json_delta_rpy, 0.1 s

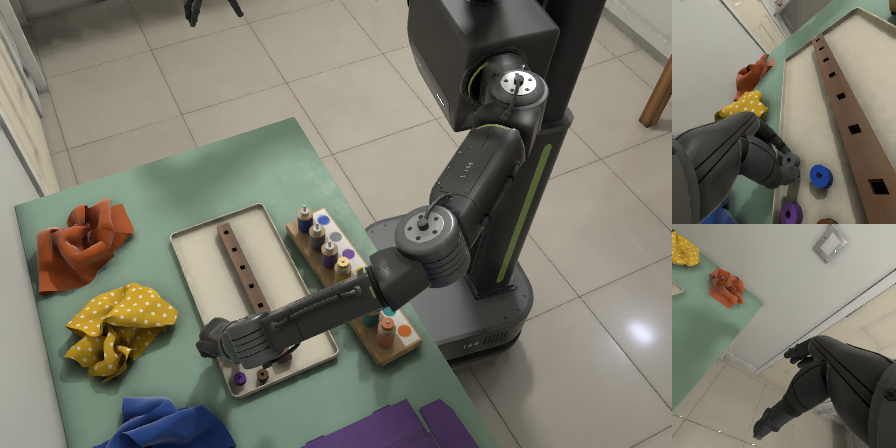R 494 -281 248, 0 0 -100, 100 0 0, 81, tips 13 -10 103, 18 89 104, 3 90 105, -11 90 102, -24 88 86. L 621 354 19, 0 0 -100, -58 81 0, 9, tips 12 -22 105, 13 -51 106, 5 -36 62, -8 -34 55, -18 -33 50. Base. Camera 594 910 1065, -18 -58 -79, -96 29 0

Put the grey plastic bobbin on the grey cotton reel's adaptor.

{"left": {"position": {"x": -7.5, "y": -6.0, "z": 7.1}, "grip": 0.00, "thumb": {"thumb_x": 0.6, "thumb_y": -5.3, "thumb_z": -1.9}, "index": {"index_x": 1.0, "index_y": 4.6, "index_z": -2.3}, "middle": {"middle_x": -0.1, "middle_y": 0.3, "middle_z": -2.4}, "ring": {"ring_x": 0.0, "ring_y": 0.1, "ring_z": -1.4}, "little": {"little_x": 0.6, "little_y": -0.1, "little_z": -1.3}}}
